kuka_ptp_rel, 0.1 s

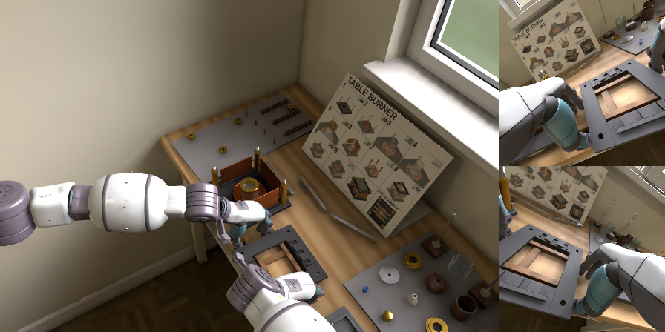R joints 87 83 -81 126 37 -84 110, 575 -493 23, 6 1 -100, 54 -84 2, 58, tips 21 19 153, 33 97 155, 9 97 155. L joints 102 0 -90 75 55 -52 40, 742 -352 24, -2 -6 -100, -72 70 -3, 58, tips 21 -19 153, 30 -97 154, 6 -97 155. Torso joints 452. Base. Camera 72 -492 1100, 65 14 -75, 21 -98 0

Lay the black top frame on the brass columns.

R: PTP_REL {A1 0.02, A2 -0.19, A3 0.07, A4 -0.14, A5 0.04, A6 -0.16, A7 -0.01}
R: GRIP(58.2)
L: PTP_REL {A1 -0.01, A2 -0.10, A3 0.02, A4 0.02, A5 -0.08, A6 -0.09, A7 0.11}
L: GRIP(57.7)
